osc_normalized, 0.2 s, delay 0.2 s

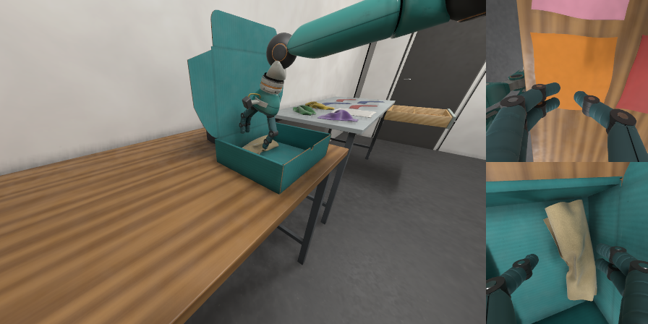R 495 -457 894, 30 0 -95, 95 -7 30, 79, tips 0 -49 146, 12 48 147, -12 48 147. L 420 280 949, -1 1 -100, 100 0 -1, 19, tips 0 18 145, 12 -17 147, -12 -17 146. Base. Head -46 28. Camera 172 -66 1067, 61 -63 -47, -72 -70 0

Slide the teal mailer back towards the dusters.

[0.008, 0.109, -0.021, 0.011, 0.077, -0.016, -0.27, 0.000, 0.000, 0.000, 0.000, 0.000, 0.000, 0.000, 0.000, 0.000, 0.000, 0.000, 0.000, 0.000, 0.000, 0.000, 0.71, 0.000, 0.000, 0.000, 0.000, 0.000, 0.000, 0.000, 0.000, 0.000, 0.000, 0.000, 0.000, 0.000, 0.000]
